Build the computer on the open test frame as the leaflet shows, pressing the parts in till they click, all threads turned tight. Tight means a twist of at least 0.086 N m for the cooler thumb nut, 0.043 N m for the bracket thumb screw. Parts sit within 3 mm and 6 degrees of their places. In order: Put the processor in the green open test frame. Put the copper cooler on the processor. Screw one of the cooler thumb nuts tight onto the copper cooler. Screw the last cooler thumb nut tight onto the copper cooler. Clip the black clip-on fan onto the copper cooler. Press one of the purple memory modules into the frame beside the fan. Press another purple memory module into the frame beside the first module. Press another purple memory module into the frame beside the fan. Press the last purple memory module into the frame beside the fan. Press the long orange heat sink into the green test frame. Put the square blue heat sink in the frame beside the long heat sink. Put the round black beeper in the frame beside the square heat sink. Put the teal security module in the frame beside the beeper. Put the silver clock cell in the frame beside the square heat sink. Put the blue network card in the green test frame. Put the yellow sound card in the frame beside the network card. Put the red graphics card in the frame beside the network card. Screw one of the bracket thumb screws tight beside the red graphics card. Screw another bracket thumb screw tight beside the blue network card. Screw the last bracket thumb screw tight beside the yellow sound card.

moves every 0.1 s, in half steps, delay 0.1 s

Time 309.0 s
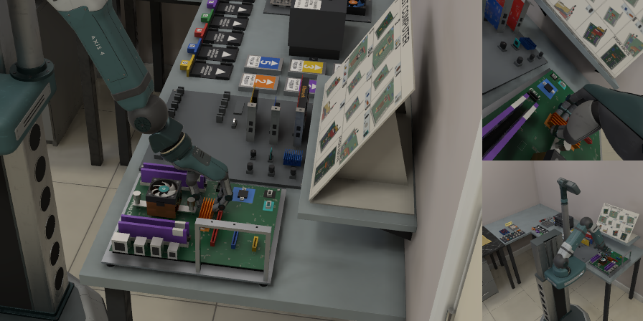C537 R486752548499600497599500486017t515530624i524562625m506562625e412624558

Rt500496500i500504500m500504500
Ri500504500m500504500
Ri500503500m500504500
Rm500504500
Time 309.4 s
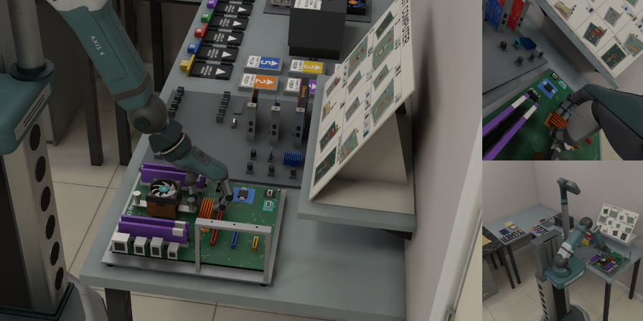C537 R486752548499600497599500486025t515526624i524567626m506564625e412624558

hold
R500492500m500504501
R501476497500502500500
R503470489502504499500i500501500m500503501
R502478474504510499500m500501500
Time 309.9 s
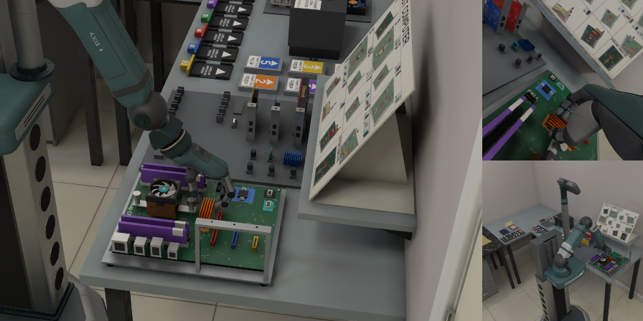C537 R486748547499600497599500485027t515526624i524567626m506569625e410621558

R504490467504512499500m500499500
R503496470504512499500
R502498480
R501500491502504499500t498499500
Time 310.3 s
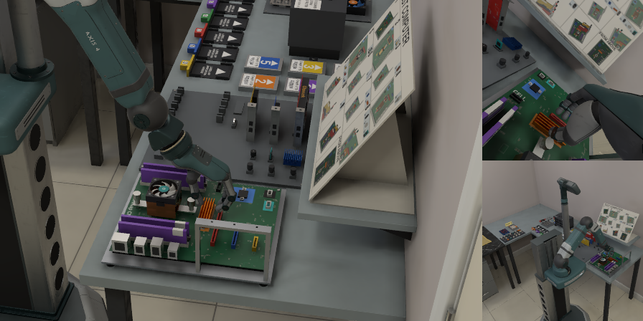C537 R487747541500600500597500478027t516526624i524568626m506568625e409621555

R499500498t499500500
hold
hold
hold
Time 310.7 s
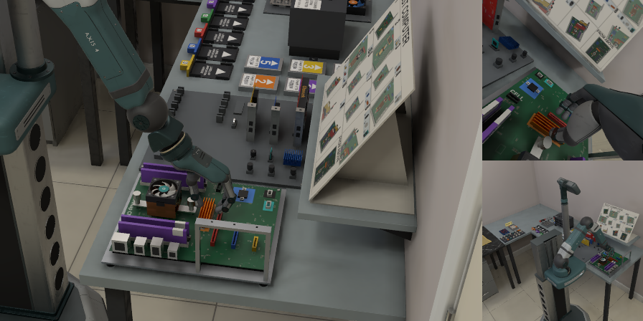C537 R487747541500600500597500477027t515526624i524568626m506568625e409621555

Rt500505500i500494500m500495500
hold
R500502500t500505500i500494500m500495500
R502504499t500504500i500494500m500495500
R500506500t500504500i500494500m500495500
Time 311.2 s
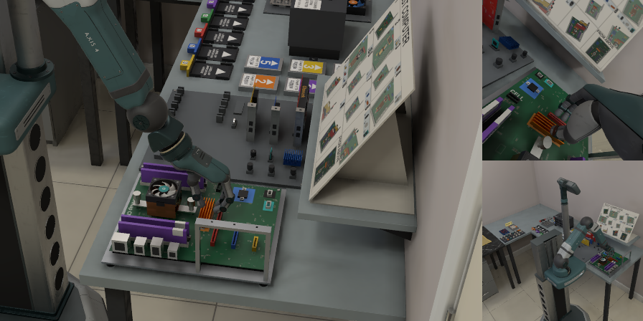C537 R487747541500600500597500477016t515531624i524562626m506562625e410622555

R500508500t500505500m500495500
Rt500503500i500498500m500499500
Rt501507498i499496498m500496498
Rt500501500i500499500m500499500
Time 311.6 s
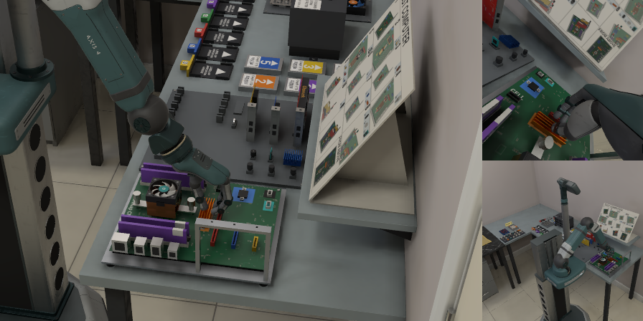C537 R487748541500600500597500477007t515535625i524557626m506558626e410622555

Rt501507498i499497499m500496499
Rt501512496i499495498m500494498
Rt500499500i500502500m500501500
Rt499495502i501503501m500503501
